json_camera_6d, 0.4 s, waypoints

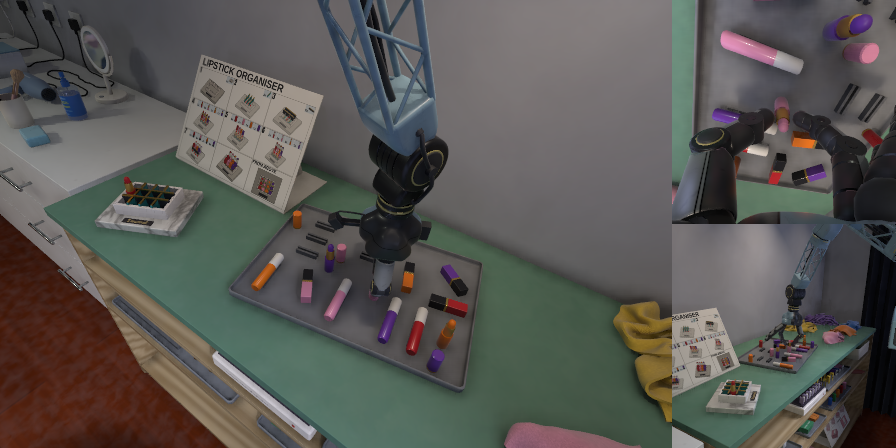R 81 102 686, -7 72 69, 12 -68 72, 22, tips 0 -24 176, 30 125 157, 0 21 178, -30 125 157. Camera 581, 8 -76 -65
{"arm": {"position": [0.081, 0.102, 0.686], "rotation": [-0.991, -0.129, 0.040, 0.117, -0.681, 0.722], "gripper": 0.022, "thumb": [0.000, -0.024, 0.176], "index": [0.030, 0.125, 0.157], "middle": [0.000, 0.021, 0.178], "ring": [-0.030, 0.125, 0.157]}}

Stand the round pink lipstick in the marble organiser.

{"arm": {"position": [0.081, 0.102, 0.686], "rotation": [-0.991, -0.129, 0.040, 0.118, -0.681, 0.722], "gripper": 0.000, "thumb": [0.000, -0.019, 0.176], "index": [0.030, 0.125, 0.157], "middle": [0.000, 0.016, 0.178], "ring": [-0.030, 0.125, 0.157]}}
